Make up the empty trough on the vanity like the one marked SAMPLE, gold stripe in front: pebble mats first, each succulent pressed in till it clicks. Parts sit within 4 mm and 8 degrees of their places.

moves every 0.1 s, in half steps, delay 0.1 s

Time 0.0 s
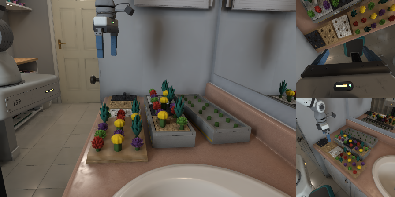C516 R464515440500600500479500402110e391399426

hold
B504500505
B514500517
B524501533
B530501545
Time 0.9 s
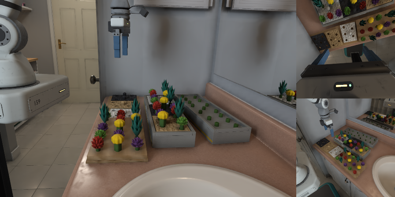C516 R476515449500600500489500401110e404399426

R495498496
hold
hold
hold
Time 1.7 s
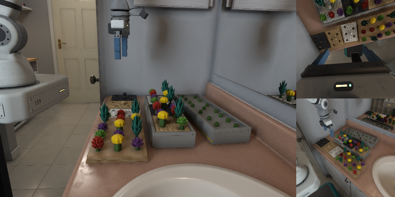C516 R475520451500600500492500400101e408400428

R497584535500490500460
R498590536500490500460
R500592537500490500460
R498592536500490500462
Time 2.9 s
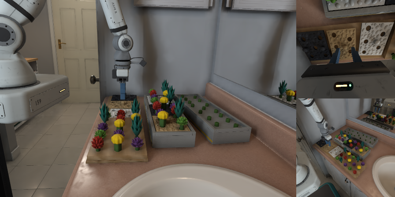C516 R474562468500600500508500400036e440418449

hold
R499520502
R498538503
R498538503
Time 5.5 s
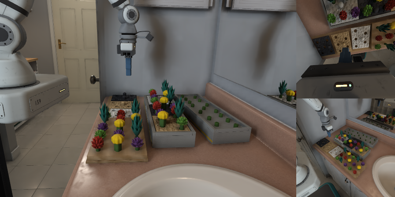C516 R484534461500600500491500400000e425407437

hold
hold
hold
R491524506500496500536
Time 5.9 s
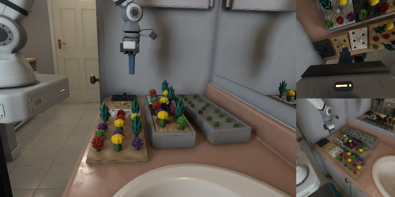C516 R484534461500600500490500401000e425407436

R482552511500490500500
R474576518500484500500
R470586520500482500500
R471582519500484500500
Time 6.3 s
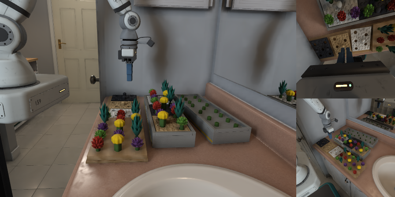C516 R481544463500600500496500400009e430410440

R475572517500486500500
R481556513500490500500
R483542510500492500500
R491522506
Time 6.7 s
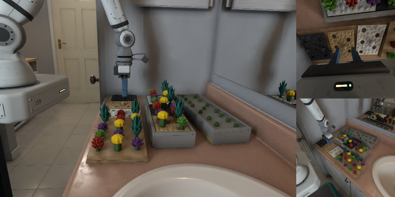C516 R476559466500600500507500400036e439417447

hold
hold
hold
hold
R500520500
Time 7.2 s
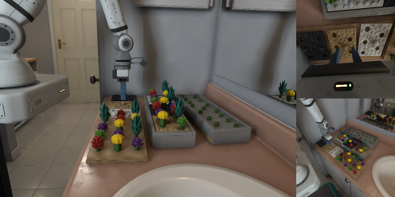C516 R474562467500600500509500400036e440418449

R499538502
R499538502
R500524500
R498510499
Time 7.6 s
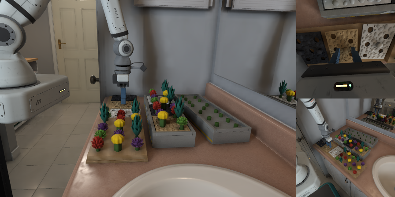C516 R474569467500600500508500400036e445423451

hold
hold
R500500500500500500464
hold
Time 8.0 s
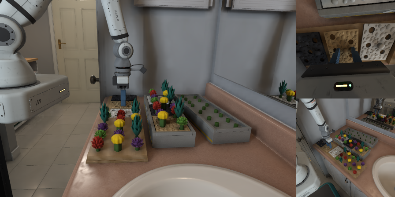C516 R474569467500600500508500400036e445423452

hold
hold
hold
hold
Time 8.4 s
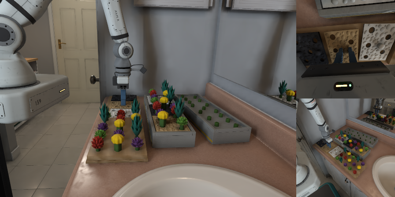C516 R474569467500600500509500400017e445423452

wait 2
R500470500
R500438500
R498408499
R501394498
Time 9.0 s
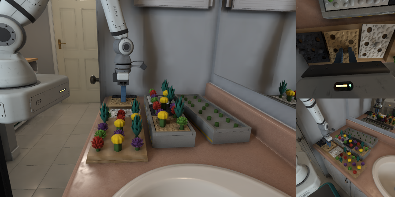C516 R474561467500600500509500400017e437416447

R513390492500506500500
R527398480500514500500
R546420464500524500500
R563444452500532500500
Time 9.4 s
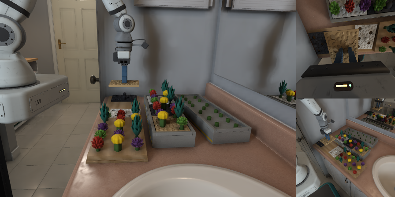C516 R477541465500600500504500400017e426408440

R572470446500536500500
R576486444500538500500
R576496444499538502500
R576500444500538500500
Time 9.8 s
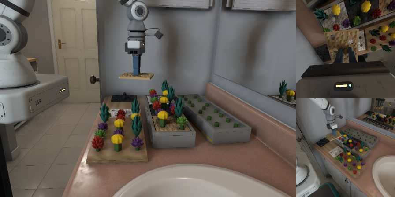C516 R494533453500600501475501403017e431409433

R574500443498538499500
R574498443498540499500
R576498444498540499500
R574500443500538500500
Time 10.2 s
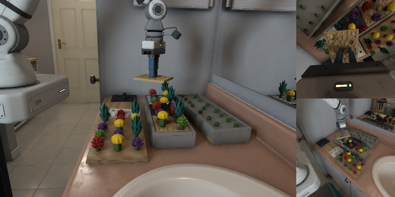C516 R508533443500600500452500412017e438413430

R573500444500538500500
R573500444500538497500
R576500444498538499500
R576498444500538500500
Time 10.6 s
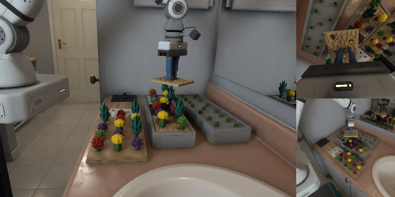C516 R524533431500600500429500430017e448420425

R576498444500538500500
R573500444498538499500
R573504444498538499500
R574510443501538498500
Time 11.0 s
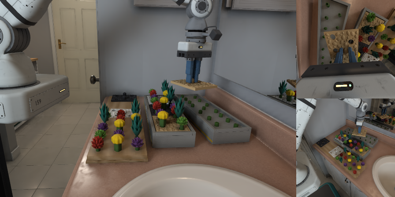C516 R540533420499600500412499452017e459429420

R572530446501536498500
R565552451498534499500
R548570465498524499500
R527574480498514499500
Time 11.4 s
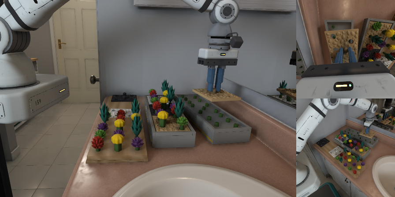C516 R556541408499600500402499480016e472448413

R509564491
R502548497
R500526500501500498500
hold
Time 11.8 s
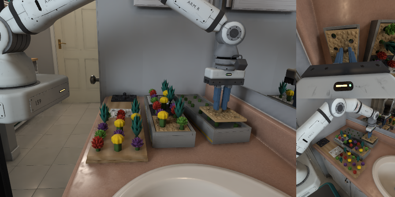C516 R559553406500600500401500483016e475453413

hold
hold
R500500500
R500504500496498495500
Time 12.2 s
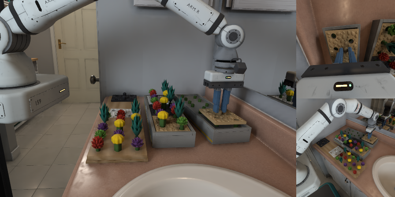C516 R559554406500600500401500484016e475454412

R500508500493496490500
R502508501493496490500
R502508501
R500510500500500497500
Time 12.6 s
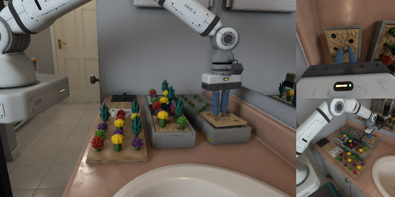C516 R559556406506600496402505481016e474452413

R500510500
R500510500
R500512500
R500500500
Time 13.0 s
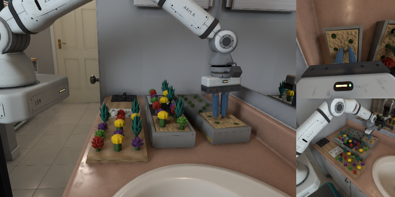C516 R559558406507600497402506482016e475452413

hold
hold
hold
hold
hold
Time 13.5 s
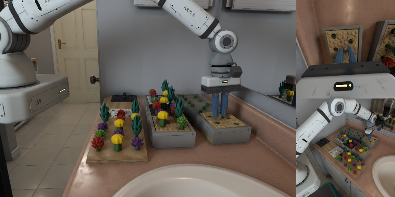C516 R559558406507600496402506481016e475452413

R500484500
R500470500
R500474500
R500490500
hold
